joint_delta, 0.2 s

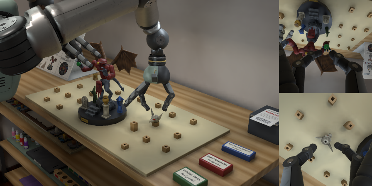R joints 112 15 -133 82 -67 29 16, 574 -187 86, -13 -13 -98, -71 71 0, 42, tips 0 -31 145, 23 103 129, 0 29 147, -23 102 129. L joints 140 10 -107 140 -70 5 135, 412 57 245, 51 8 -86, -14 99 0, 15, tips 0 18 145, 23 -100 132, 0 -15 147, -23 -103 129. Torso joints 712. Base. Camera -264 -1044 638, 61 69 -39, 75 -66 0

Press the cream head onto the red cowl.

Rt500500500i500500500m500500500 L500500500500500500500490t500495500i500497497m500506500r500500500 B500500500
